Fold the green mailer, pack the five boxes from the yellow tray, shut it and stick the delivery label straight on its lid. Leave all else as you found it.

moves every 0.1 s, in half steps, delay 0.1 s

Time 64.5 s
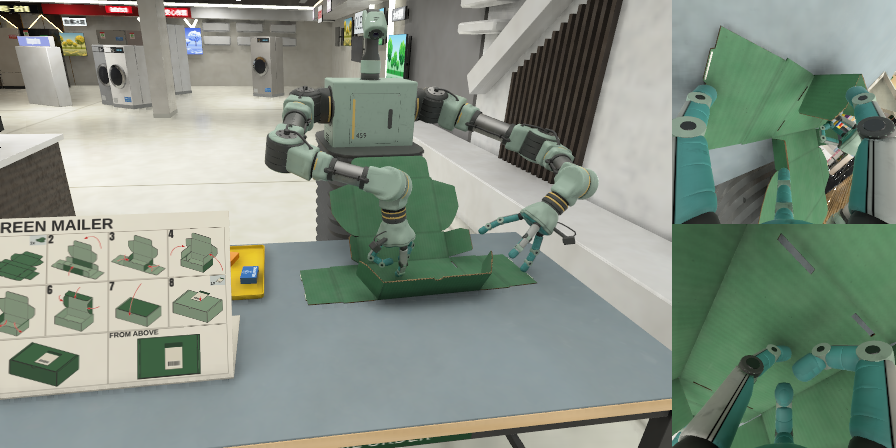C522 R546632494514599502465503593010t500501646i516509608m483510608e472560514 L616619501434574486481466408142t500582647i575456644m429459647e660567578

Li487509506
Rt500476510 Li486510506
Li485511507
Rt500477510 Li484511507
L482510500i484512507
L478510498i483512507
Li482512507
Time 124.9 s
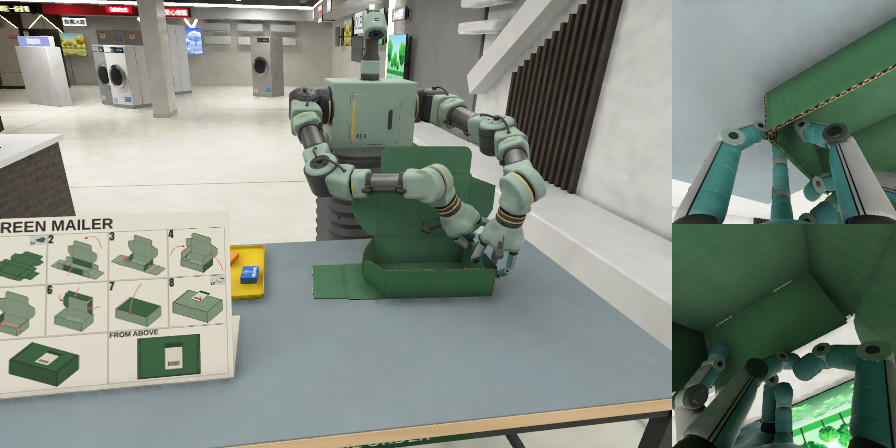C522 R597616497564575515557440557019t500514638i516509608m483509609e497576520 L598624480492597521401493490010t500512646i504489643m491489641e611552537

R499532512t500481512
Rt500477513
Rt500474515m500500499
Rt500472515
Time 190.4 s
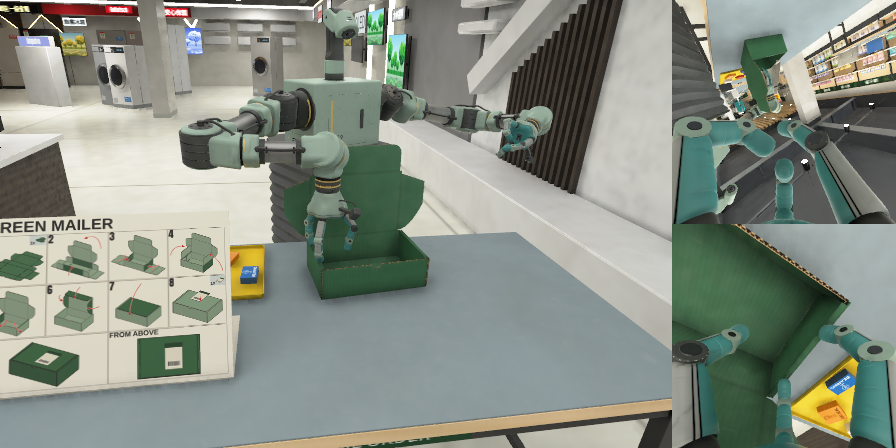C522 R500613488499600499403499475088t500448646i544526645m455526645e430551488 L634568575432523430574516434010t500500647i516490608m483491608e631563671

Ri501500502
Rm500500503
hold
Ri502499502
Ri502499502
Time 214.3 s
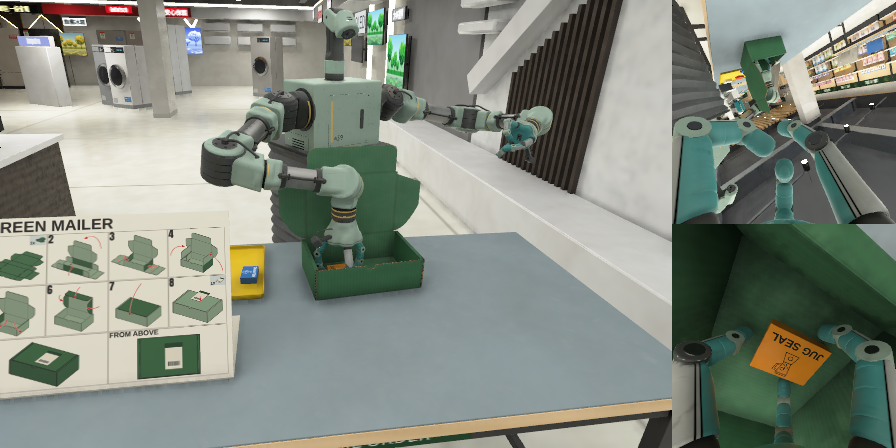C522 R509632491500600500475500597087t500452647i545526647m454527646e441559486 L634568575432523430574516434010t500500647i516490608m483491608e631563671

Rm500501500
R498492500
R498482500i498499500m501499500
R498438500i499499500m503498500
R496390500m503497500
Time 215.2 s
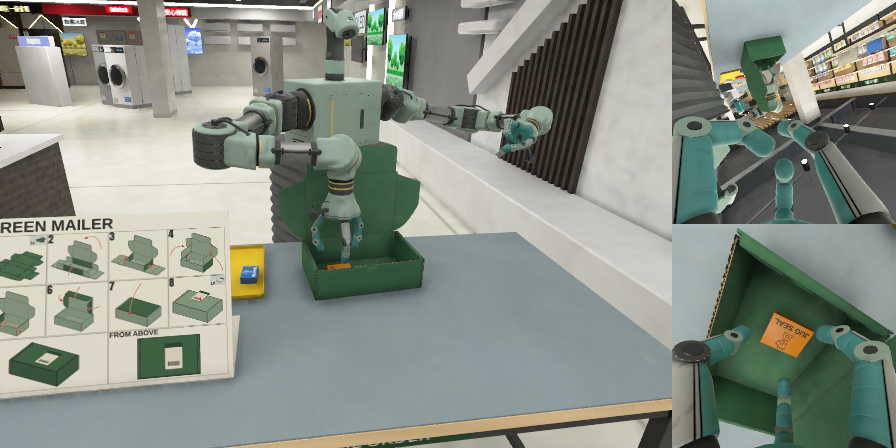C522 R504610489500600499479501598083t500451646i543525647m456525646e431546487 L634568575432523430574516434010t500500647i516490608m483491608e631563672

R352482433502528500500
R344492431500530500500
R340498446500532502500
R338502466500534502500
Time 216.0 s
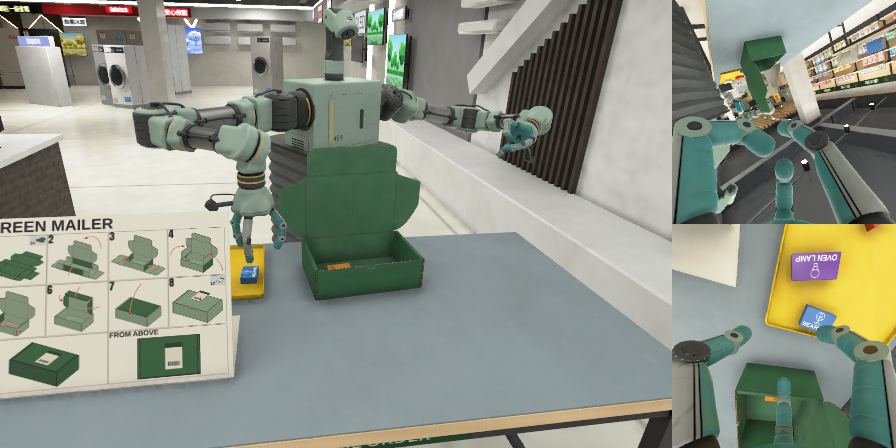C522 R452608476500600500516500599083t500451646i543525647m457525646e390544517 L634568574432524430574516434010t500500647i516490608m483491608e631563671

R334524525500536502500e425500614
R336528525500534502500e437502609
R336532525500532502500e448500604
R340532526500530500500e457500595
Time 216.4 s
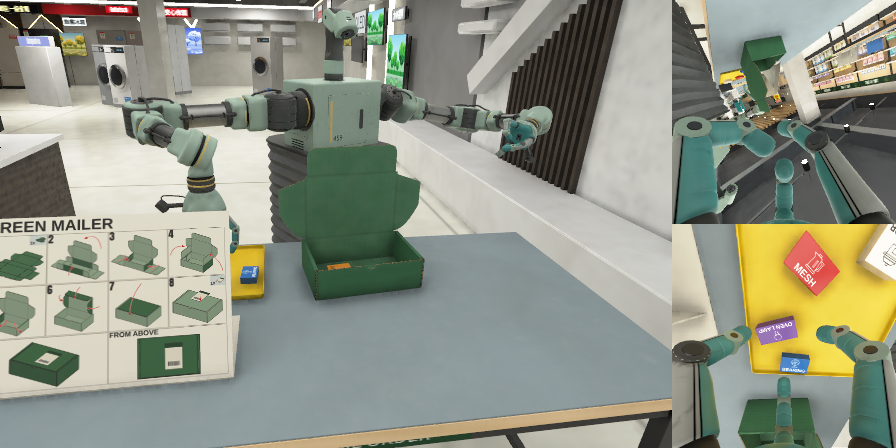C522 R423612480500600500536500593083t500451646i543525647m457525646e378544536 L634568575432524430574516434010t500500647i516490608m483491608e631563671

R379522520500524500500
R433510513
R476502504
hold
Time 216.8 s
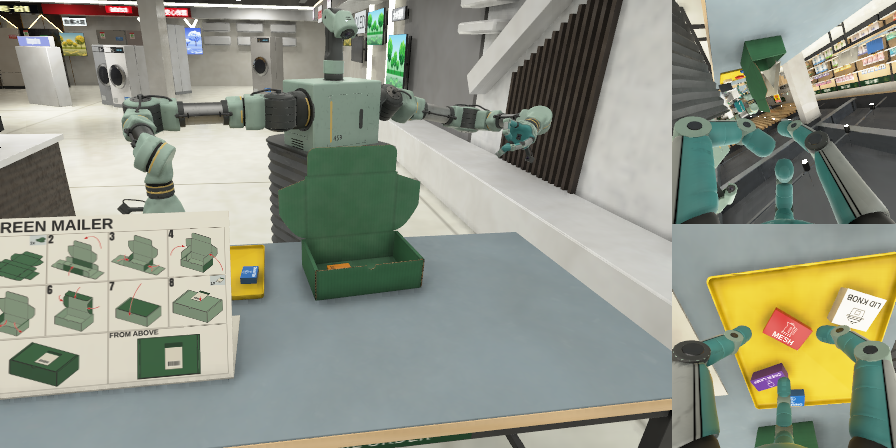C522 R404616483501600500548499588083t500451646i543525647m457525646e375544545 L634568575433524430574516434010t500500647i516490608m483491608e632563671

hold
hold
R500534500t500507500i494497500m506497500
R500568498t500512500i490494500m510494500
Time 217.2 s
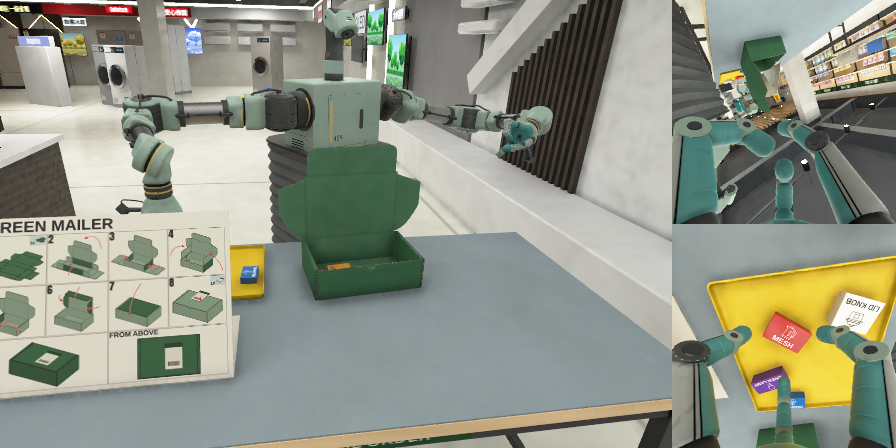C522 R404616483500600500548500588082t500451646i542525647m457525646e375544545 L634568574432524430574516434010t500500647i516490608m483491608e632563671

R500584498500502500500t500512500i490494500m510494500
R500574500t500512500i490494500m510494500e508522481
R500550502t500512500i490494500m510494500
R498530502498500500500t500501500i498499500m501499500
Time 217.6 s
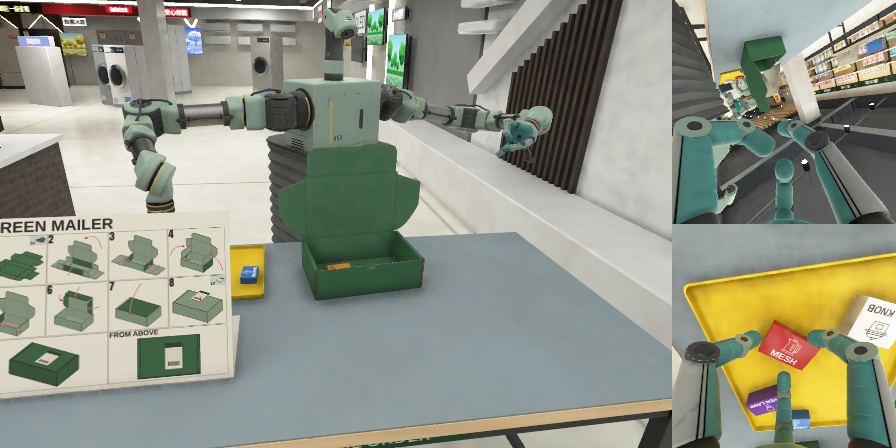C522 R404630482500600501549499587055t500466646i531518647m469518646e376547542 L634568574432524430574516434010t500500647i516490608m483491608e631563671

Rt500504499i493496498m506497498
R498504502t500508497i488493495m512494496
Rt500513496i483491494m517491494
hold
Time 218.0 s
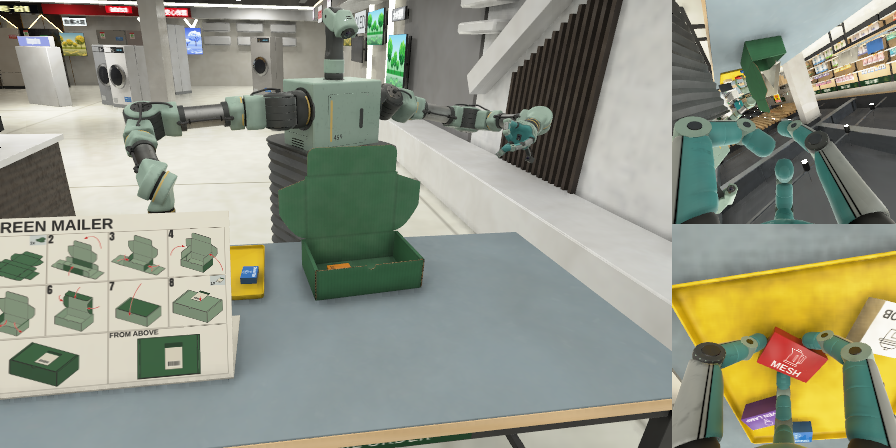C522 R404632483500600500548500588046t500471646i528515646m471516646e376548542 L634568575432524430574516434010t500500647i516490608m483491608e631563671

Rt500508497m516492494
Rt500505498i483495494m517494494
hold
R498494502
R500464502m517495494
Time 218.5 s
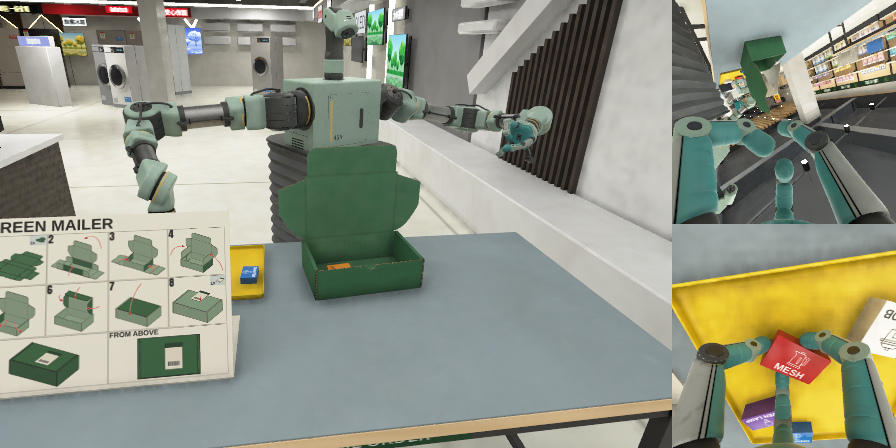C522 R404632482500600500548500588042t500475645i527513645m472514645e376548542 L634568574432524430574516434010t500500647i516490608m483491608e631563671

R506428501i483496494
R536402496500492500500
R573398491500486500500m518496494e509484473
R615418484500476500500t500504498i482496494
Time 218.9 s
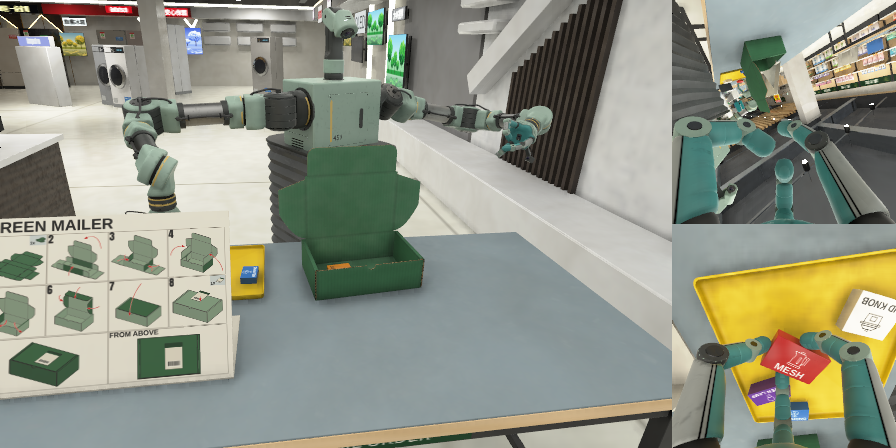C522 R409619482500600500545500589042t500475645i527513645m472514645e376544542 L634568575432524430574516434010t500500647i516490608m483491608e631563671

R643444481500472500500i482497494
R657464480500468500500
R661472480500466500500t500504499
R661474480500462500500m518497494
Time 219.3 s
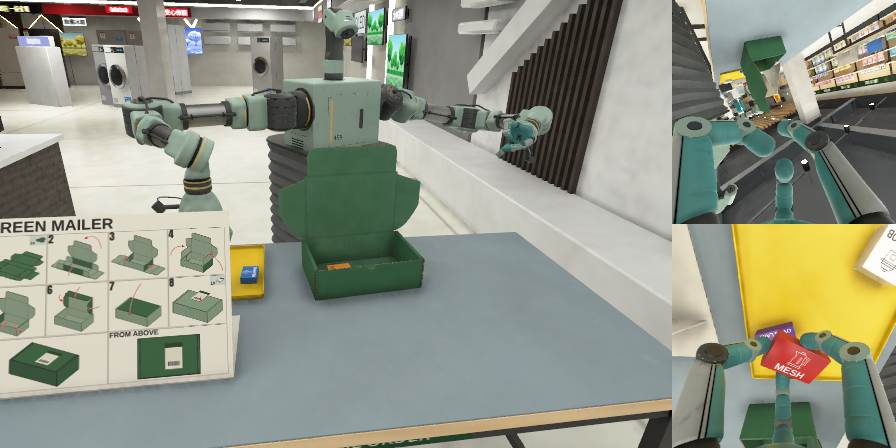C522 R435611478500600500529500596042t500475644i527514645m472514645e384544526 L634568574432524430574516434010t500500647i516490608m483491608e632563671

R663476481502460500500
R663480485502458500500t500503499i482497494
R664482491500460498500
R662488512500462498500
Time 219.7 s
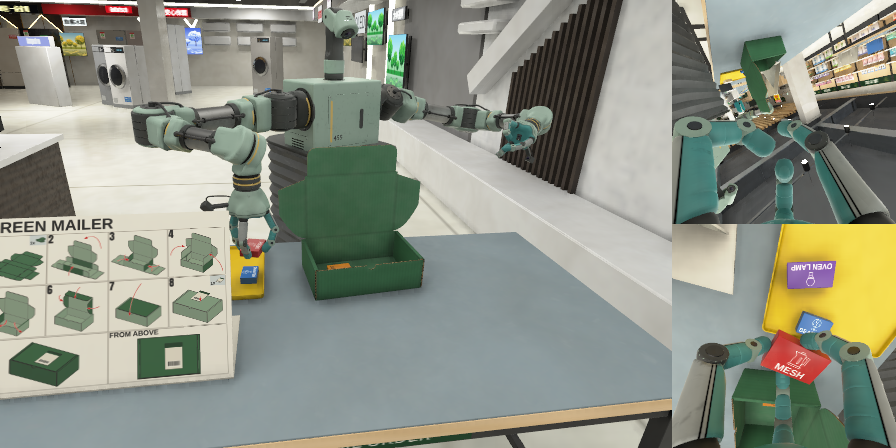C522 R463608475499600500505500600042t500475644i527514645m472514645e400545506 L634568574432524430574516434010t500500647i516490608m483491608e631563671

R658492532500468498500i482498494e616500412
R654496553500470498500m518497494e623498421
R653496561500474498500t500502499
R652498567500474500500m518498494
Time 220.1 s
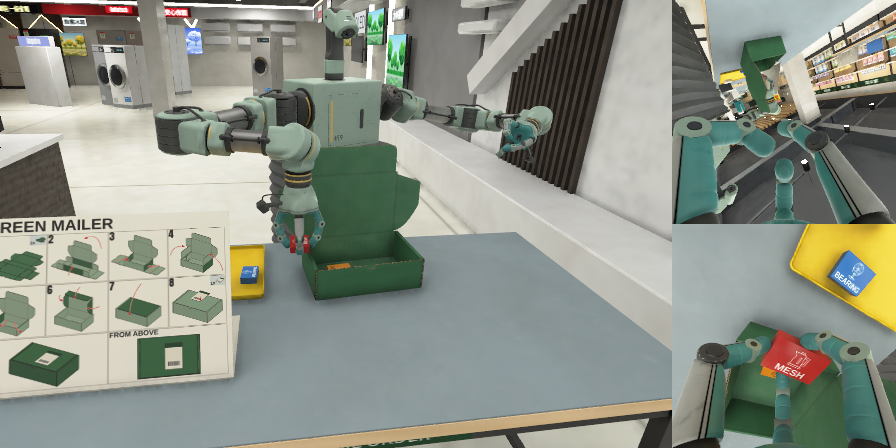C522 R490607482500600500486500599042t500475644i527514645m472514645e421545492 L634568574432524430574516434010t500500647i516490608m483491608e631563671

R643498564500476500500
R599500546m519498494
R551498525500492498500
Rt500501500
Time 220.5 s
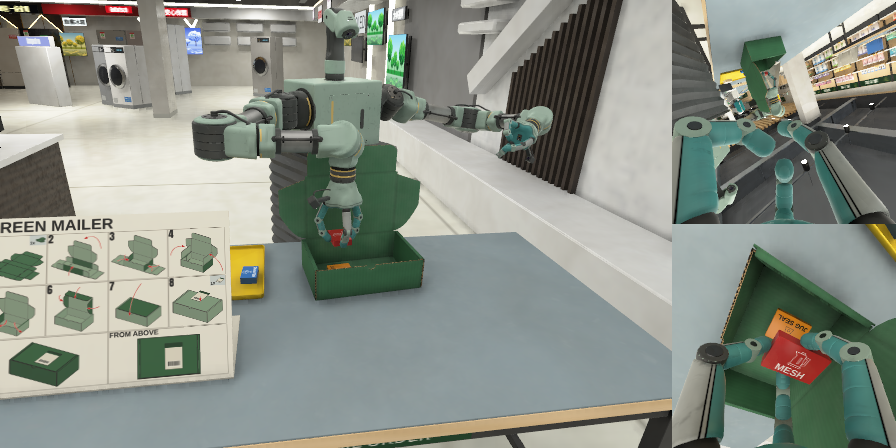C522 R510607490499600500476500597042t500475644i527514645m472515645e439546485 L635568574432523430574516434010t500500647i516490608m483491608e631563672

Ri482498494
hold
hold
hold
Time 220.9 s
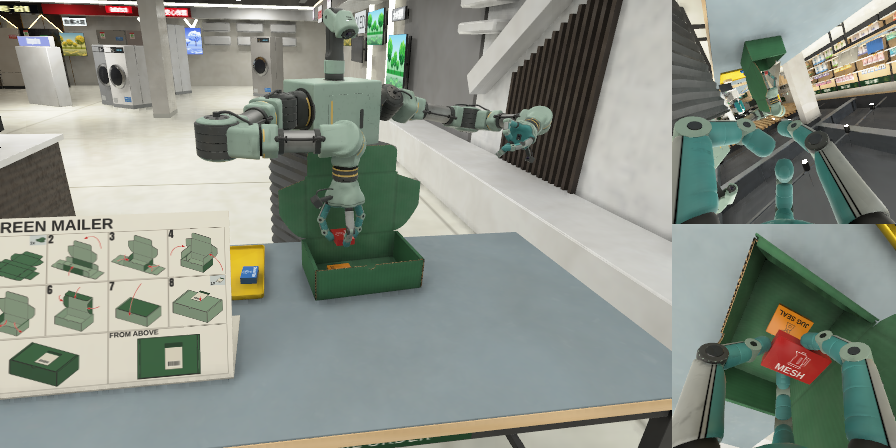C522 R510607490500600500475500597042t500475645i527514645m472515645e440546485 L634568575432524430574516434010t500500647i516490608m483491608e631563672

Rt500501500m519498494
R498498498i481499494
hold
hold
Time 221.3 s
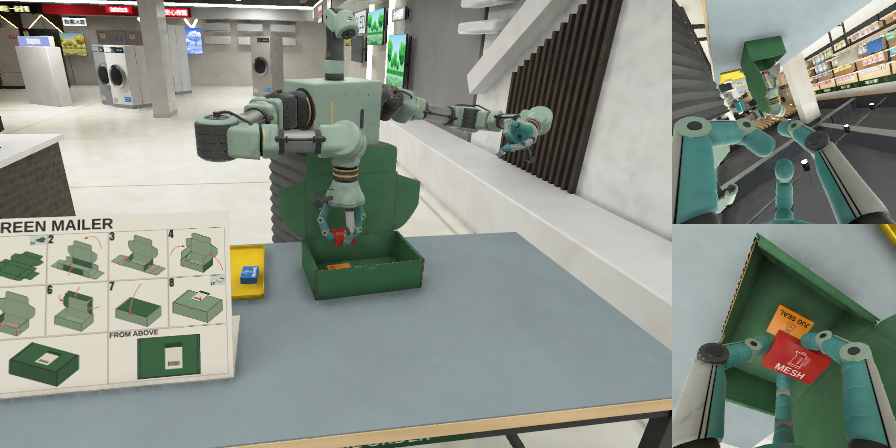C522 R510607490500600500476500597042t500475645i527515645m472515645e440546485 L634568575432523430574516434010t500500647i516490608m483491608e631563672

hold
R498536500
R498572500
R496600502
R496598500
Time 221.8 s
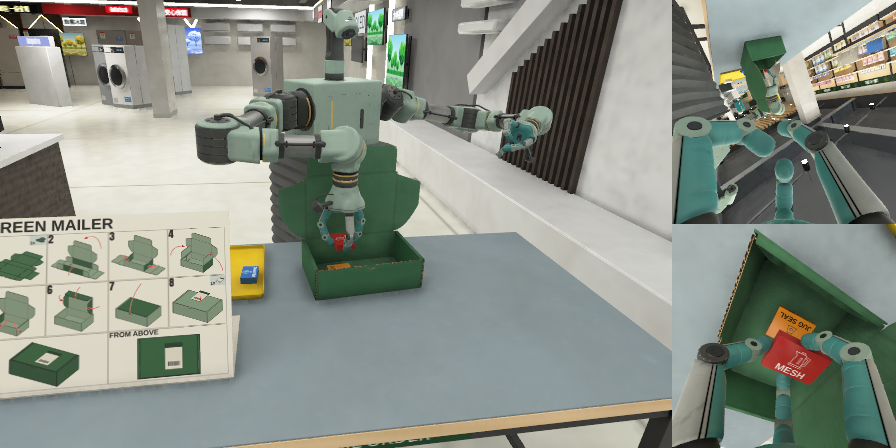C522 R510614490500600500475500597042t500475645i527515645m472515645e440551485 L634568575432523430574516434010t500500647i516490608m483491608e631563672

R496578500
R498556500
R498530502
hold
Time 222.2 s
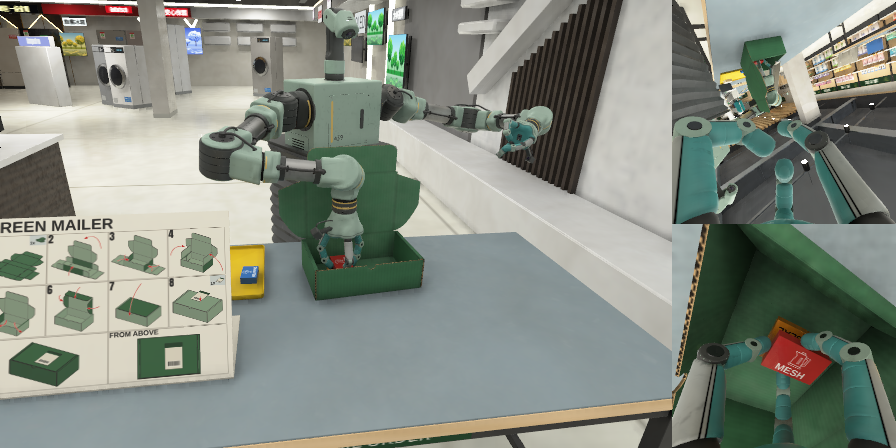C522 R510628490500600500476500597042t500475645i527515645m472515645e440557485 L634568574432524430574516434010t500500647i516490608m483491608e631563672

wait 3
Rt500501500i491498498m509498498
Rt500500499i499500500m501500500
Rt500498500i501501500m499501500
Rt500497500i502502500m498502500
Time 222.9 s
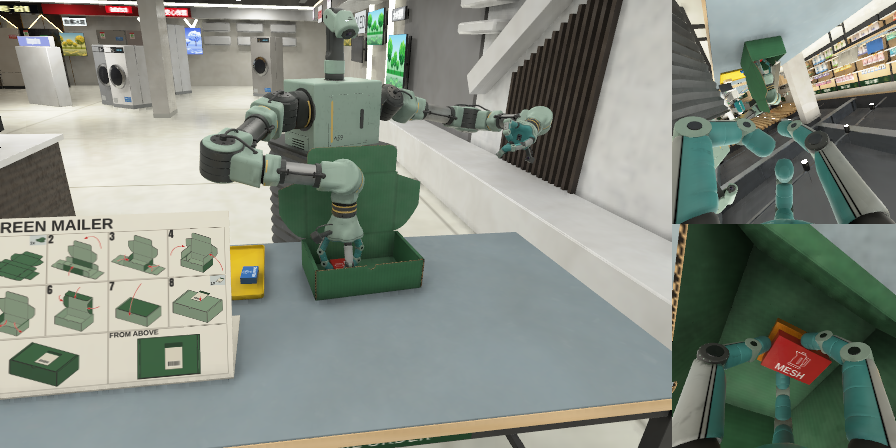C522 R510628490500600500476500597044t500474645i528515646m471515646e440557485 L634568575432523430574516434010t500500647i516490608m483491608e631563672

Rt500496500i503502500m497502500
Rt500489501i507505501m493505501
Rt500481502i517511501m484511501
Rt500480501i522514500m479514500
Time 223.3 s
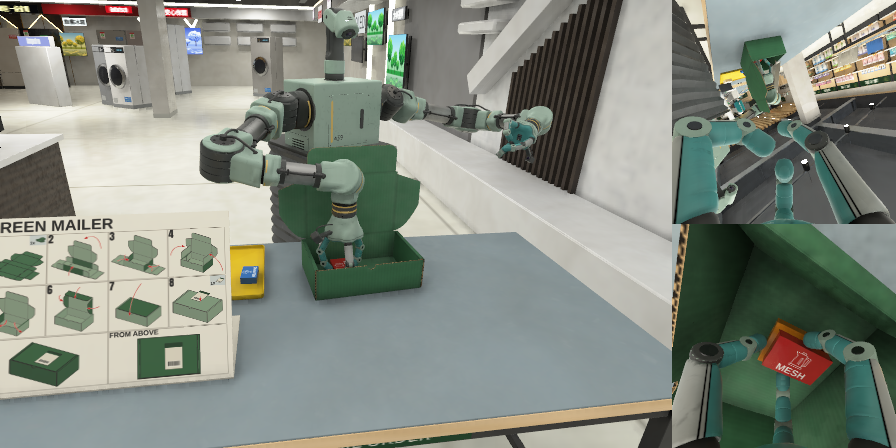C522 R510628490500600500476500597061t500463646i534519646m465519646e440557485 L634568575432523430574516434010t500500647i516490608m483491608e631563672

Rt500486501m482512500
Ri505503500m496503500
Ri497498500m503498500
Rt500499500i495497501
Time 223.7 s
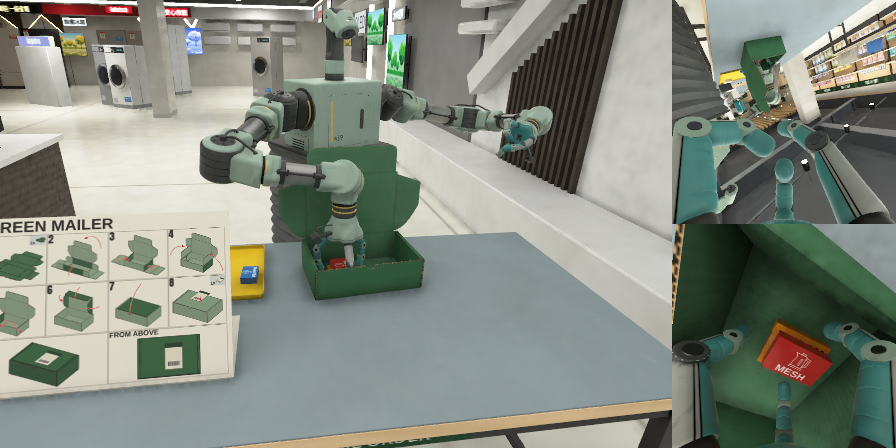C522 R510629490500600500475500597092t500449647i548528646m452528646e440557485 L634568575432523430574516434010t500500647i516490608m483491608e631563672

Rm504498501
hold
R498494500m501499500
R498490500
R498458500
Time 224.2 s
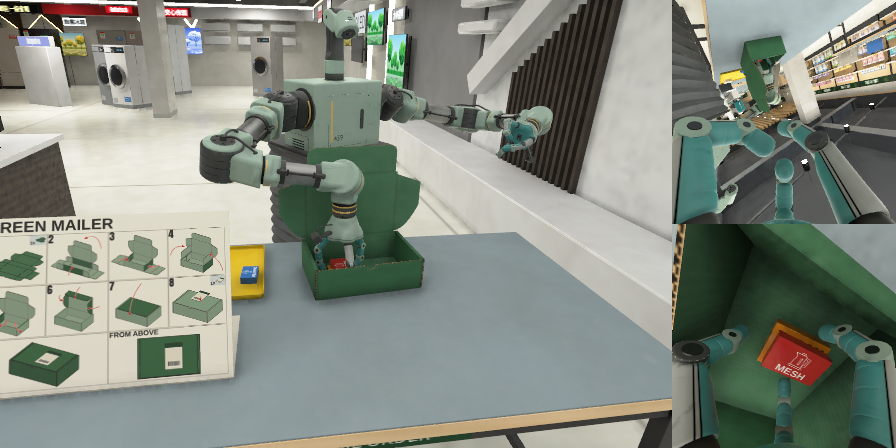C522 R510628490500600500476500597087t500449647i545526647m455526647e440557485 L634568575432523430574516434010t500500647i516490608m483491608e631563672

R498408500
R477378492500502500500
R439382478500506500500
R397416460500512500500
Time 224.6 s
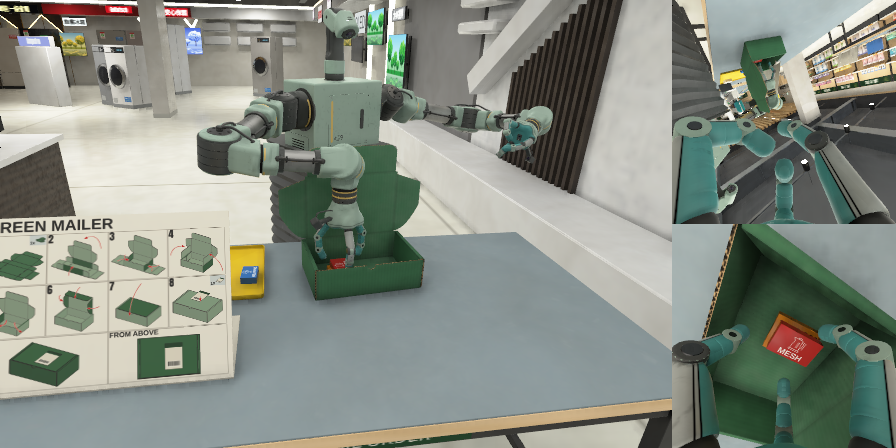C522 R508614489500600500476500597087t500449647i545526647m455526646e436548486 L634568575432523430574516434010t500500647i516490608m483491608e631563672

R368454447500516500500
R351480441502518500500
R345492439502518500500
R343498458500520502500
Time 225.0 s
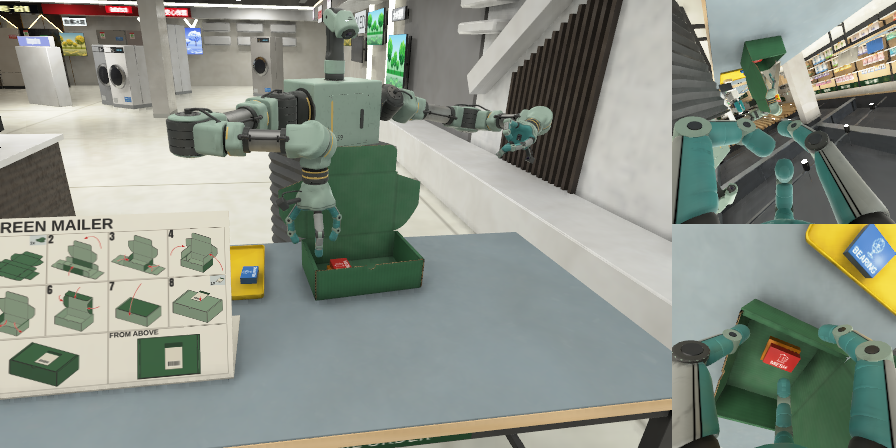C522 R486606480501600500485500599087t500449647i545526647m455526646e414545495 L634568575432523430574516434010t500500647i516490608m483491608e631563672

R342502490498520502500
R342506526498520502500
R344508552500518500500
R348510566500518500500e393500630 Le502500496
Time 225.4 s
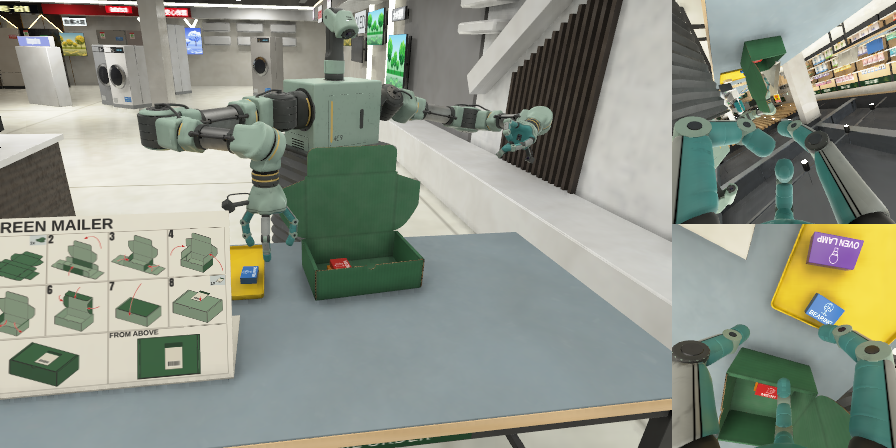C522 R459607478500600500497500600087t500449647i545526647m455526646e393544513 L634568574432524430574516434010t500500647i516490608m483491608e631563671

R350512572500518500500e404502638
R351516573500518500500e416502645
R351520573500518502500e427498648
R350522572500518502500e441496653
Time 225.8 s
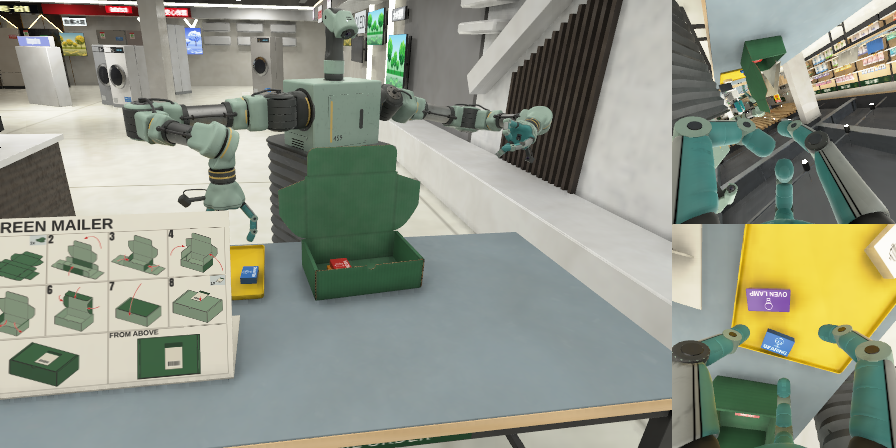C522 R434609490501600500507500600087t500449647i545526647m455526646e377544538 L634568575432524430574516434010t500500647i516490608m483491608e632562671

R352524571500518502500e455494649
R352524571500516500500e469494646
R352526571500516500500e480492639
R378522561500514500500e489494612
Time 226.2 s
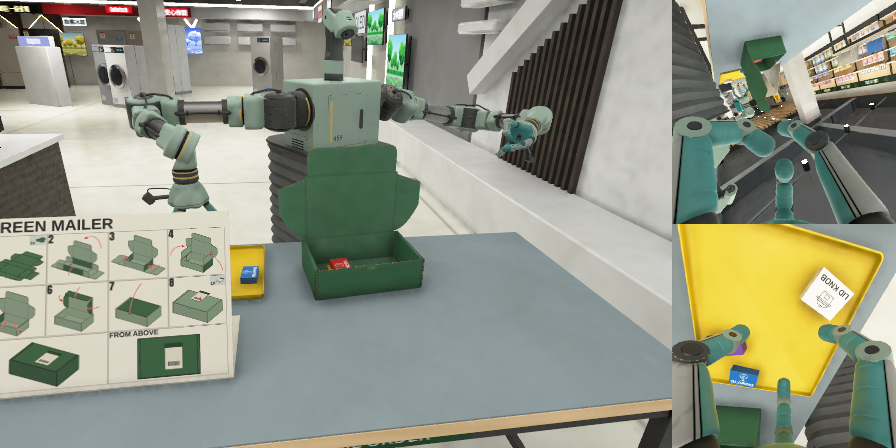C522 R408614502500600500517500598087t500449647i545526647m455526646e371543564 L634568575432524430574516434010t500500647i516490608m483491608e632562671

R425512538
hold
R492498503
R498498500
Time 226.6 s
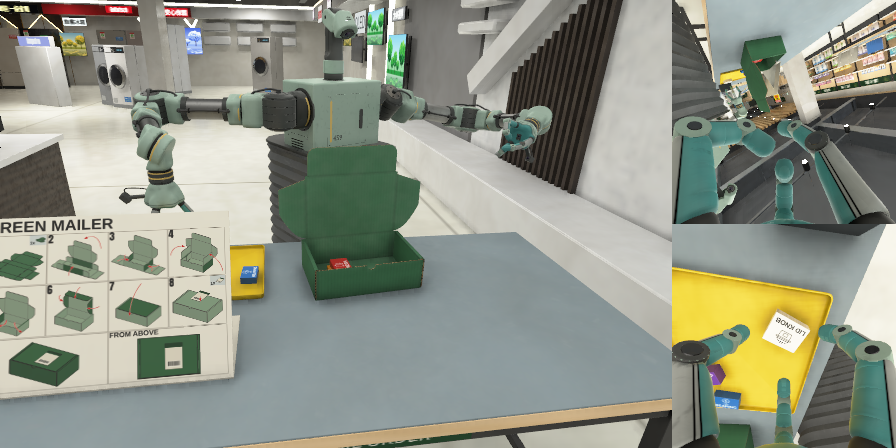C522 R396616509500600500522500598087t500449647i545526647m455526646e370543572 L634568575433524430574516434010t500500647i516490608m483491608e632563671

hold
hold
hold
hold
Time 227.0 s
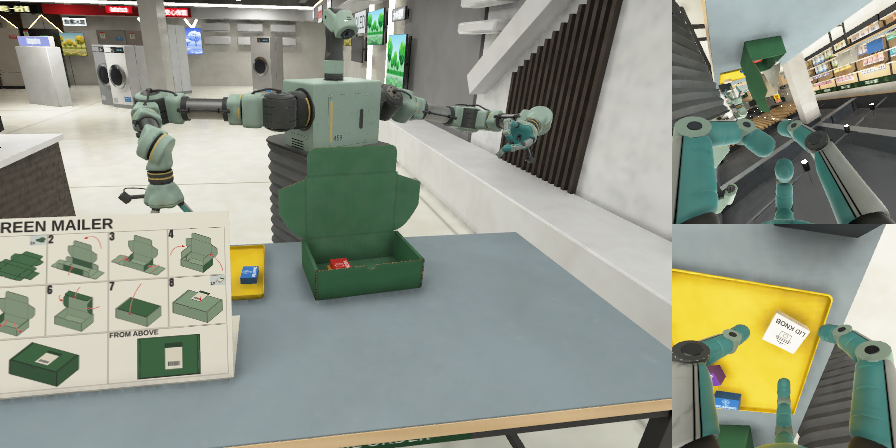C522 R396616508500600500522500597087t500449647i545526647m455526646e370543573 L634568574432524430574516434010t500500647i516490608m483491608e632563671

R500498502
hold
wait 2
R498534500t500504500i496498500m504498500
R500570498t500512500i490494500m511494500
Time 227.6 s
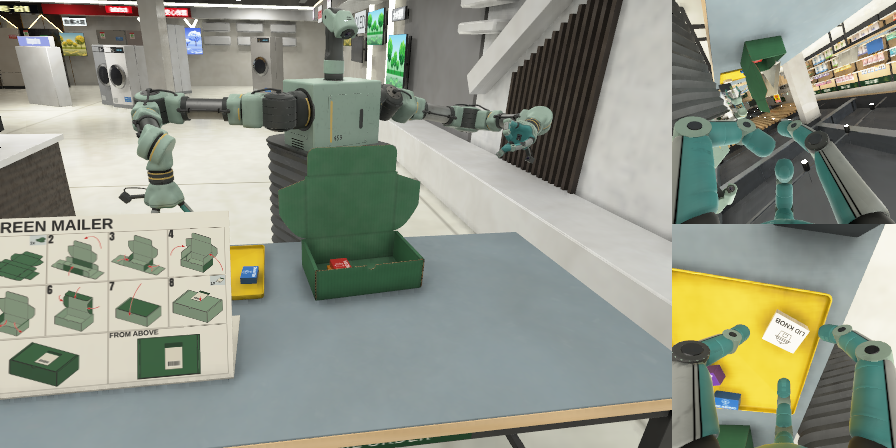C522 R396616509500600500522500597087t500449647i545526647m455526646e370543573 L634568574432524430574516434010t500500647i516490608m483491608e632563671

R500586498t500512500i490494500e502546482
R500574498t500512500i490494500m510494500
R498550500t500512500i489494500m510494500
R500530502t500512500i489494500m510494500
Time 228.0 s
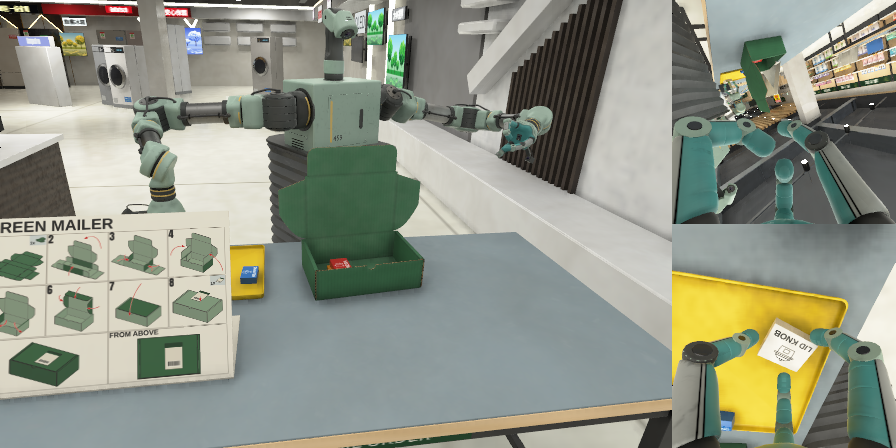C522 R396629508500600500522500597061t500463647i534519647m466519647e371550570 L634568574432524430574516434010t500500647i516490608m483491608e632563671

R500514502t500506500i493496500m507496500
Rt500501499i497499499m503500499
Rt500505498i490495497m509496497
Rt500511496i484492494m515493495
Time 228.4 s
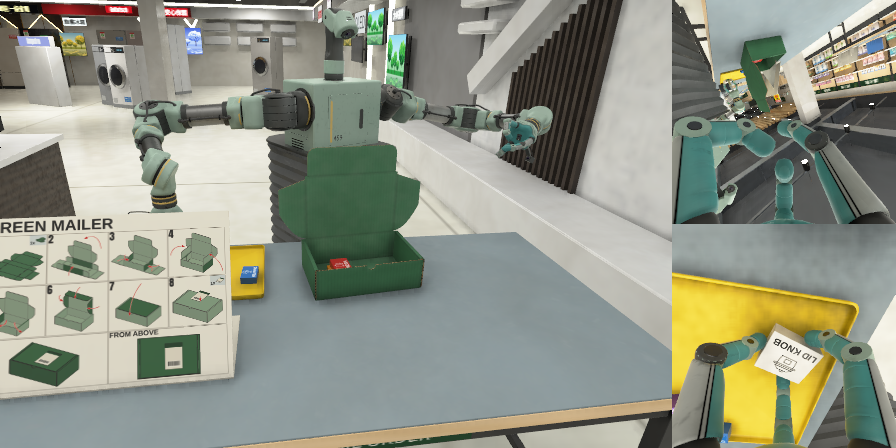C522 R396632508500600500522500597052t500468647i531517647m469517647e371550570 L634568575432523430574516434010t500500647i516490608m483491608e632563671

Rt500514495i480490492m518491493
Ri481491493
Rm518492494
Rt500512496
hold
R498498502
R498484502
R502464502
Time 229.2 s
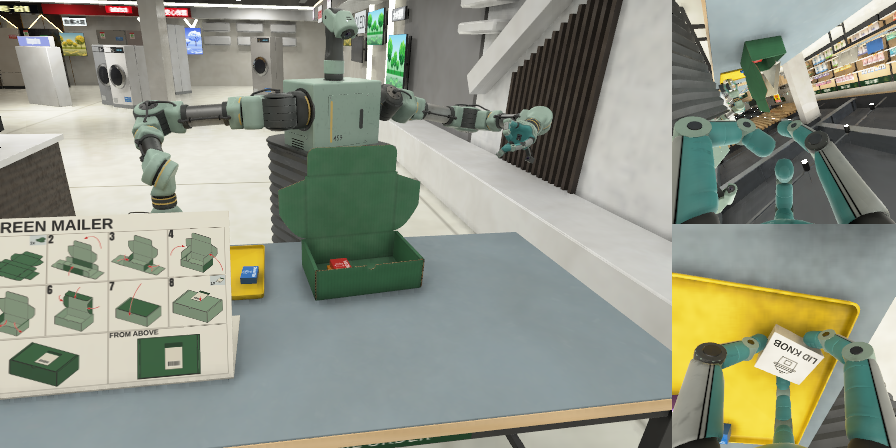C522 R396632508500600500522500597049t500470646i530516646m470516646e371550570 L634568574432524430574516434010t500500647i516490608m483491608e632563671

R516422494500498500500e499466494
R537392484500494500500e498458480
R577402466500490500500e502470441
R613432448500488500500e512486396
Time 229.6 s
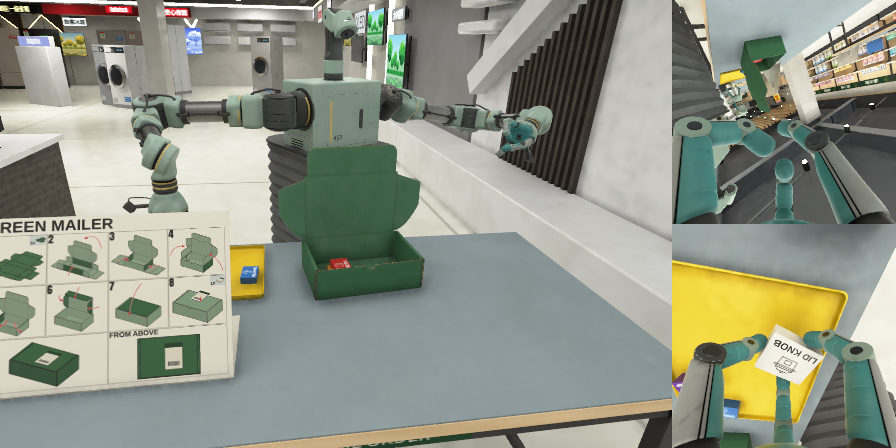C522 R401617505500600500520500598049t500470646i530516646m470516646e371544567 L634568575432524430574516434010t500500647i516490608m483491608e632562671

R638460436502486500500i481492494e522502363
R646472431502484500500
R648476433500482500500
R650478434500482498500
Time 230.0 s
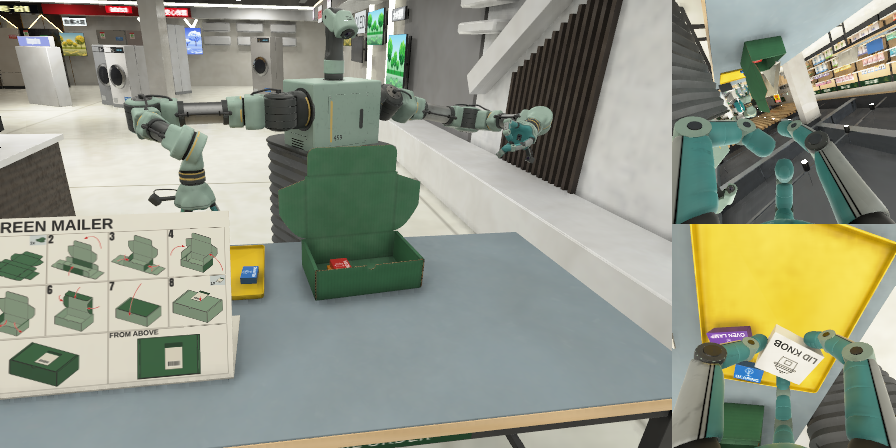C522 R426611494499600500511500599049t500471646i530517646m470516646e376544542 L634568574432524430574516434010t500500647i516490608m483491608e632563671

R650478434500480498500
R650480434500480498500m519493493
R650482432500478500500
R650484436500478500500
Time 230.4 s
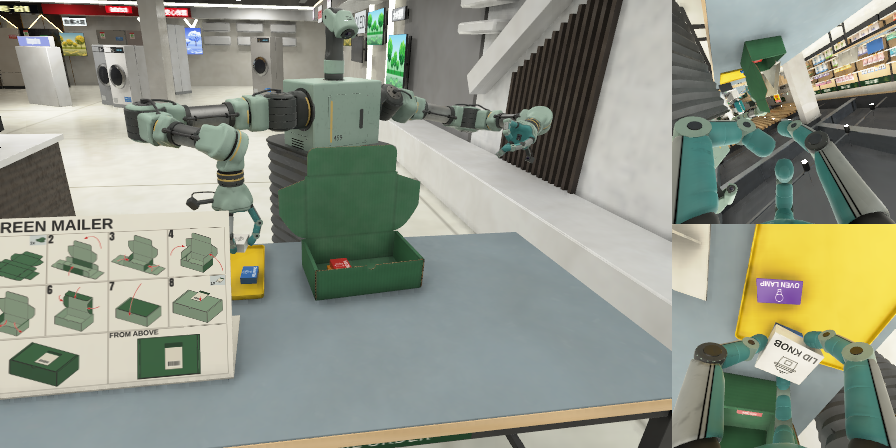C522 R451608482500600501499499600049t500471646i530517646m470517646e390544516 L634568574432524430574516434010t500500647i516490608m483491608e632562671

R654486456500480500500
R657490482498482498500i480492493m519492494e624496395 Le502502496
R658492514498486498500
R657494538498488498500
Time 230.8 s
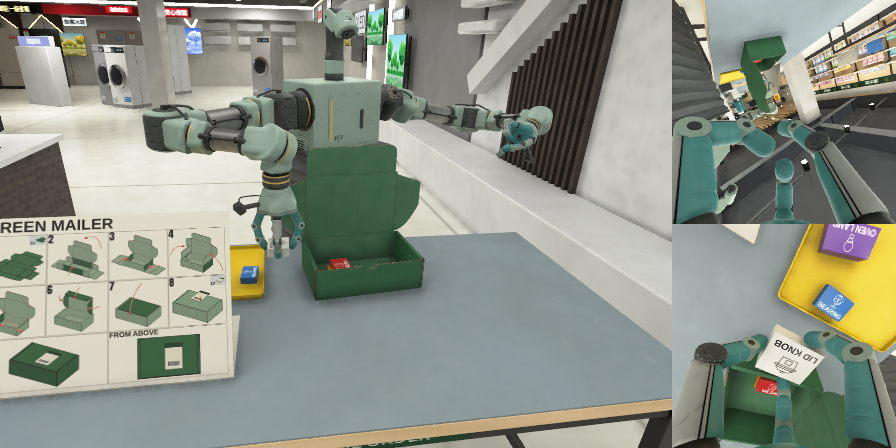C522 R479607477500600500488500599049t500471646i530517646m470517646e411544497 L634568574432524430574516434010t500500647i516490608m483491608e631562671

R654496553500490498500
R655498557500490498500
R655500557500490500500
R655500559500490500500
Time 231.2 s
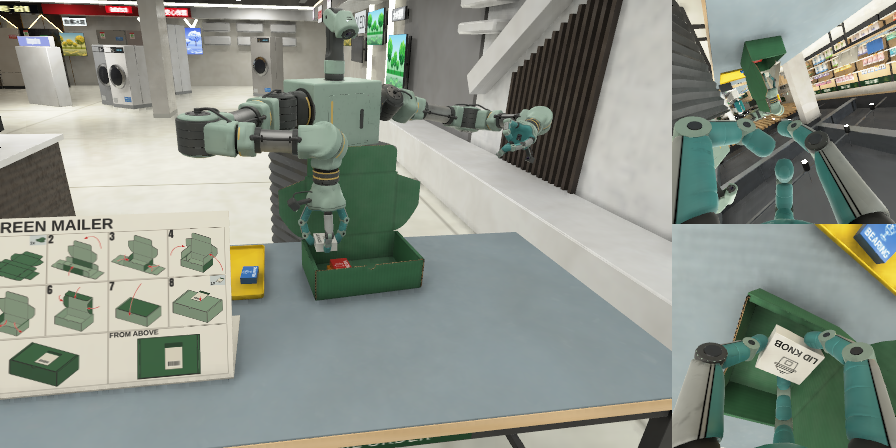C522 R505607486500600500482500598049t500471646i530517646m470517646e435545486 L634568575432524430574516434010t500500647i516490608m483491608e631562672

R655498559500490498500
R644498556500490498500
R601498540
R550498521
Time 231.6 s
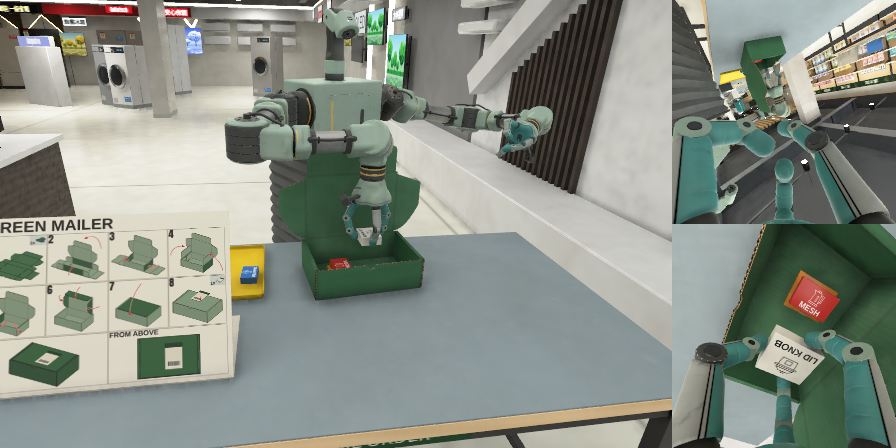C522 R530607495499600500476500597049t500471646i530517646m470517646e461546482 L635568575432523430574516434010t500500647i516490608m483491608e631562672

Ri480492493m520493493
hold
R496498500
hold
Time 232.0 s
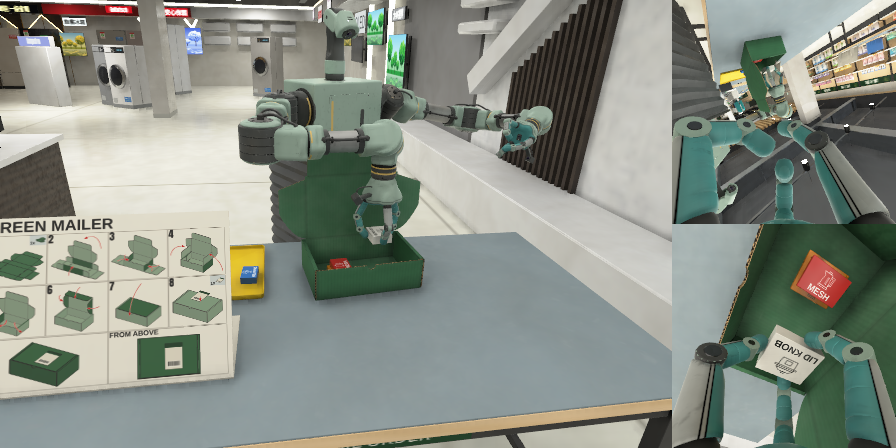C522 R532607495500600500476500597049t500471646i530517646m470517646e463546482 L634568575432524430574516434010t500500647i516490608m483491608e631562672

R498516502
R498546500
R496574500
R496590500
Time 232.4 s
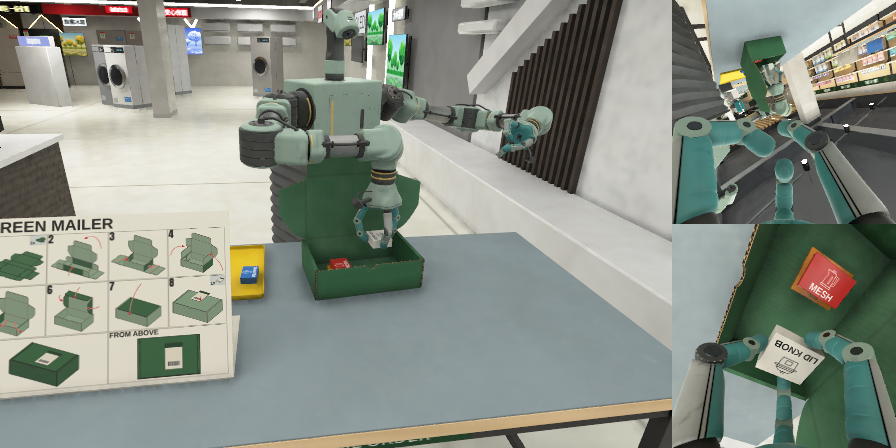C522 R532613495500600500476500597049t500471646i530517646m470517646e463550482 L634568575432523430574516434010t500500647i516490608m483491608e631562672

R496588500
R498582500
R498566500t500510497i480493494
R498552502
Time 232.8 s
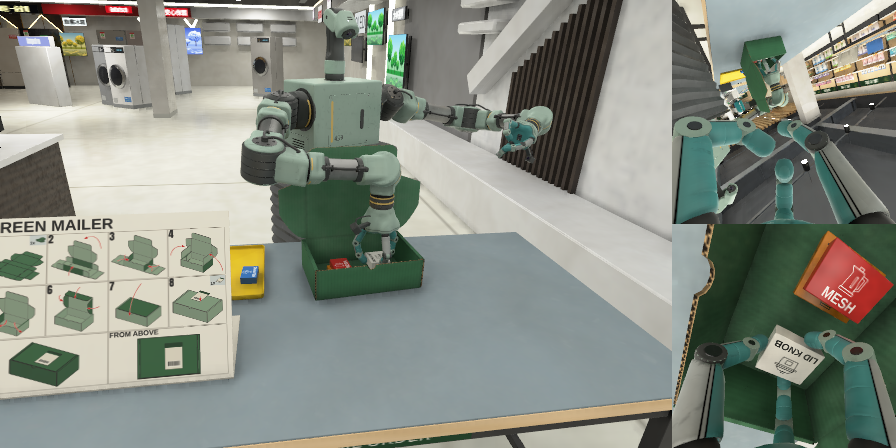C522 R532628495500600500476500597049t500471646i530517646m470517646e464559483 L634568575432523430574516434010t500500647i516490608m483491608e631562672

R496532500
R496516500
hold
hold
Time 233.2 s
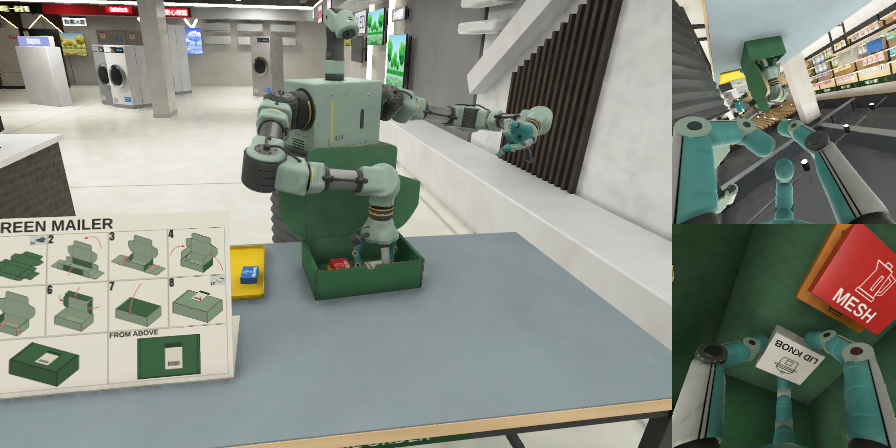C522 R532632495500600500476500597049t500472646i530518647m470517646e464562484 L634568575432523430574516434010t500500647i516490608m483491608e631562672

hold
R498498500
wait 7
Rt500508497i481492494m519493494
Rt500504499i490497498m509497498
Rt500499500i500500501m500500501
Rt500498500i501501500m499501500
Rt500497500i502501500m498501500
Rt500497500i503502500m497502500
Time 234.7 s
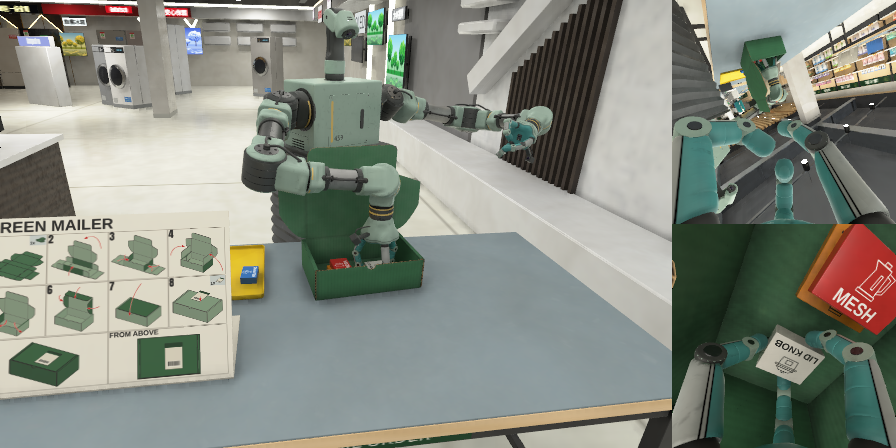C522 R532632495500600500476500597053t500470646i532519647m468518647e464561484 L634568575432523430574516434010t500500647i516490608m483491608e631562672

Rt500489500i507504499m493504499
Rt500489500i510506499m491506499
Rt500491500i510505499m491505499
Ri504502500m497502500
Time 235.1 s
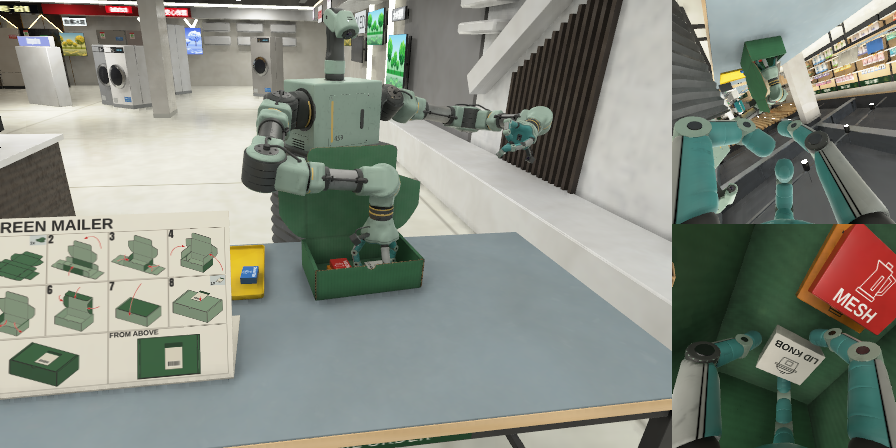C522 R532632495500600500476500597071t500459646i539523646m461523646e464562484 L634568575432523430574516434010t500500647i516490608m483491608e631562672

Ri499499500m502499500
Ri496498500
hold
hold
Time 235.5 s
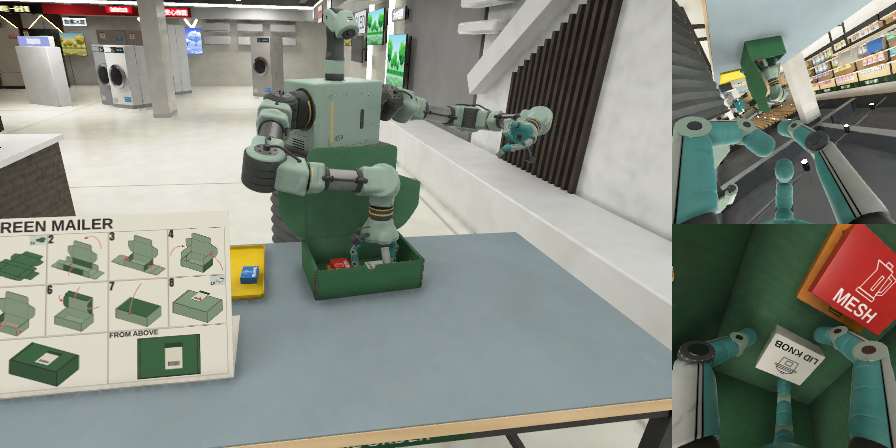C522 R532632495500600500476500597072t500457646i539522646m461523646e464562484 L634568575432523430574516434010t500500647i516490608m483491608e631562672

R498496500
R498462500500498500500
R498410500
R485370495
R465358490
